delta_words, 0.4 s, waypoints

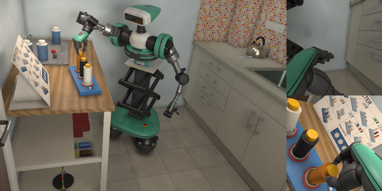R -352 530 1512, -3 100 0, -58 -1 -81, 13, tips 15 28 124, 15 68 125, 6 45 63, -10 43 55, -22 42 51. L 444 1099 1887, 64 55 53, 27 48 -83, 96, tips 15 12 123, 21 -106 124, 4 -106 125, -13 -107 122, -28 -104 102. Base. Camera 1532, 6 47 88, 99 -12 0

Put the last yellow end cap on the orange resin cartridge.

R down 1 open 3t501497500i501502500r500499500l501499500 L right 0 B500500500
